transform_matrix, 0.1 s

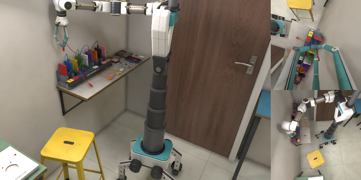R 692 54 1149, 7 1 -100, 95 -31 7, 0, tips 0 -5 201, 4 3 200, -8 6 201. Base. Camera -278 1327 1737, 27 -81 -52, -94 -34 4
matrix: 0.304 0.950 0.073 0.692 0.952 -0.305 0.011 0.054 0.033 0.066 -0.997 1.149; gripper: 0.000; thumb: 0.000 -0.005 0.201; index: 0.004 0.003 0.200; middle: -0.008 0.006 0.201
base: 0.000 0.000 0.000

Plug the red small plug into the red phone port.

matrix: 0.313 0.947 0.075 0.717 0.949 -0.315 0.018 0.057 0.041 0.066 -0.997 1.102; thumb: 0.000 0.007 0.197; index: -0.007 -0.004 0.195; middle: 0.004 -0.003 0.196
